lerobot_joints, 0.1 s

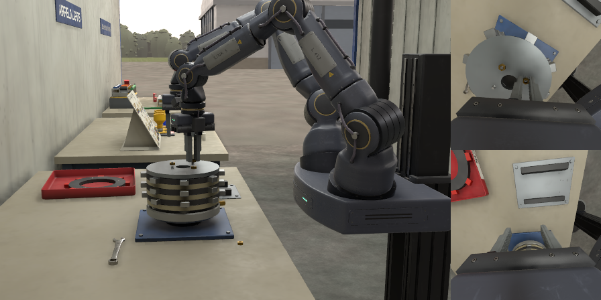R joints 8 26 4 90 -24 64 -85, 490 -298 1041, 0 0 -100, -100 0 0, 62. L joints -54 54 -28 81 7 60 144, 461 -76 1006, 0 0 -100, -92 -40 0, 13. Torso joints 571. Base. Camera 516 1374 1289, -10 -98 -18, -100 10 0
{"right_j1.pos": 8.5, "right_j2.pos": 26.1, "right_j3.pos": 4.1, "right_j4.pos": 89.8, "right_j5.pos": -24.1, "right_j6.pos": 64.3, "right_j7.pos": -84.6, "right_grip.pos": 57, "left_j1.pos": -53.7, "left_j2.pos": 54.3, "left_j3.pos": -28.2, "left_j4.pos": 80.6, "left_j5.pos": 6.9, "left_j6.pos": 60.2, "left_j7.pos": 143.6, "left_grip.pos": 11, "t1.pos": 571.2, "forward.pos": 0.0, "left.pos": 0.0, "turn_left.pos": 0.0}

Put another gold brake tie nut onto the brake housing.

{"right_j1.pos": 8.5, "right_j2.pos": 26.2, "right_j3.pos": 4.1, "right_j4.pos": 89.7, "right_j5.pos": -24.1, "right_j6.pos": 64.4, "right_j7.pos": -84.6, "right_grip.pos": 57, "left_j1.pos": -53.6, "left_j2.pos": 54.7, "left_j3.pos": -28.1, "left_j4.pos": 80.5, "left_j5.pos": 7.0, "left_j6.pos": 60.1, "left_j7.pos": 143.6, "left_grip.pos": 8, "t1.pos": 570.9, "forward.pos": 0.0, "left.pos": 0.0, "turn_left.pos": 0.0}
